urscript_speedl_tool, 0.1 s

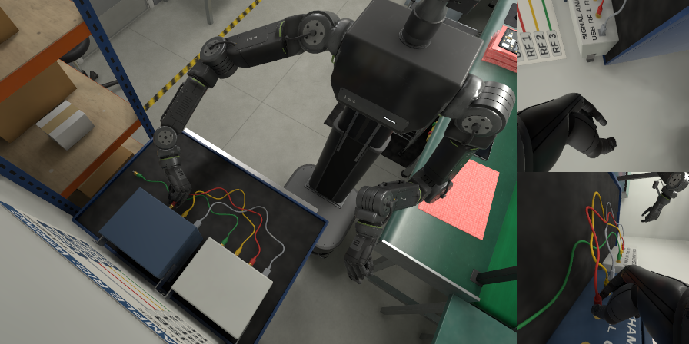R -237 901 323, -39 65 -65, 86 0 -52, 2, tips 13 29 104, 13 49 106, 6 38 52, -9 36 47, -18 35 43. L 295 824 98, 42 57 -71, 86 0 51, 13, tips 13 -21 104, 12 -57 106, 5 -36 62, -8 -33 56, -18 -33 49. Base. Camera 958, 2 90 43, 100 -3 0

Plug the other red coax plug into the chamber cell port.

speedl(in_tool([-0.013, -0.001, 0.008, 0.00, 0.00, 0.00]), a=5) # right
rq_move(255) # right
set_thumb([0.000, 0.000, 0.000]) # right
set_index([0.000, 0.000, 0.000]) # right
set_middle([0.000, 0.000, 0.000]) # right
set_ring([0.000, 0.000, 0.000]) # right
set_little([0.000, 0.000, 0.000]) # right
speedl(in_tool([0.000, 0.003, -0.002, 0.00, 0.00, 0.00]), a=5) # left
rq_move(215) # left
set_thumb([0.000, 0.000, 0.000]) # left
set_index([0.000, 0.000, 0.000]) # left
set_middle([0.000, 0.000, 0.000]) # left
set_ring([0.000, 0.000, 0.000]) # left
set_little([0.000, 0.000, 0.000]) # left
set_base([0.000, 0.000, 0.00])
